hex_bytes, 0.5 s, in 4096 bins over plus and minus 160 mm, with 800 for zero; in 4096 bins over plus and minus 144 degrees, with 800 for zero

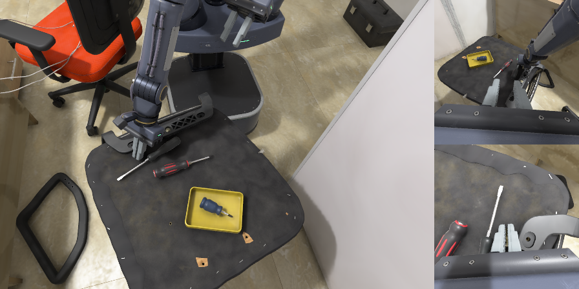R -199 714 384, -26 88 -39, -84 0 54, 5. L 59 438 576, -44 57 -69, -85 0 53, 26. Camera 1275, 5 86 51, 100 -6 0

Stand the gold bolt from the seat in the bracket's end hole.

9768DA8B5800800800F48800800800800800800C2A
